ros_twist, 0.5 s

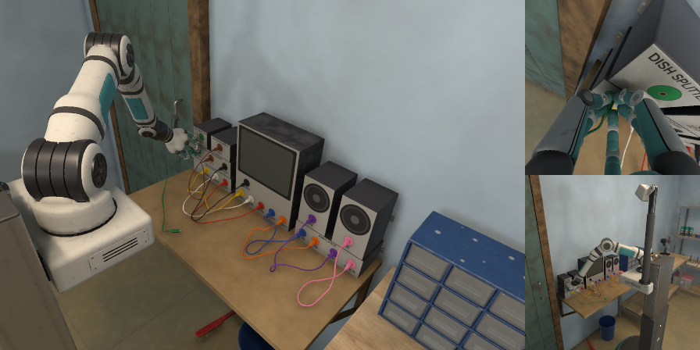R 653 420 131, 75 -4 -66, -25 -94 -23, 16, tips 0 -16 147, 15 -5 147, 9 13 147, -9 14 147, -16 -6 147. Base. Camera -96 -623 853, 63 55 -55, 69 -72 7

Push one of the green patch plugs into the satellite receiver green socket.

twist: {linear: {x: 0.001, y: 0.000, z: 0.006}, angular: {x: 0.00, y: -0.12, z: 0.00}}
gripper: {position: 0.017}
thumb: {thumb_x: 0.000, thumb_y: 0.000, thumb_z: 0.000}
index: {index_x: 0.000, index_y: 0.000, index_z: 0.000}
middle: {middle_x: 0.000, middle_y: 0.000, middle_z: 0.000}
ring: {ring_x: 0.001, ring_y: -0.002, ring_z: -0.002}
little: {little_x: 0.003, little_y: 0.002, little_z: -0.004}
cmd_vel: {linear: {x: 0.000, y: 0.000}, angular: {z: 0.000}}
